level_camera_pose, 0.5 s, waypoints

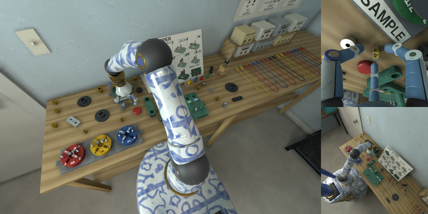R -185 648 492, 12 99 -5, 81 -7 58, 49, tips 0 -32 147, 28 16 147, -28 16 147. Base. Head -22 55. Camera 675, 0 82 57, 100 0 0
R454662373512599495581493558049t500500500i500500500m500500500 B500500500 E500500

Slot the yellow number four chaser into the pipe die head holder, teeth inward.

R454662373512599495581493558047t500521500i484490500m467519500
